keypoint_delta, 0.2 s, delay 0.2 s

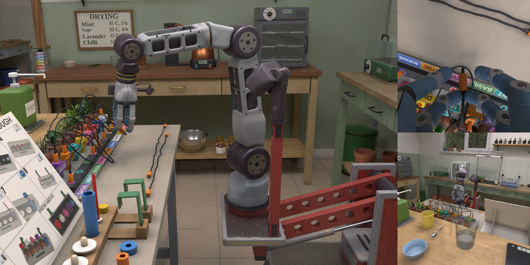R -253 361 1240, -17 98 11, 32 16 -94, 30, tips 18 -23 147, 18 23 146, -18 8 144, -18 -10 145. Base. Camera 1295, -1 30 95, 100 2 0

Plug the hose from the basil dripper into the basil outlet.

R486539463414467467392455470t500500500i500500500m500486492r498513494 B500500500
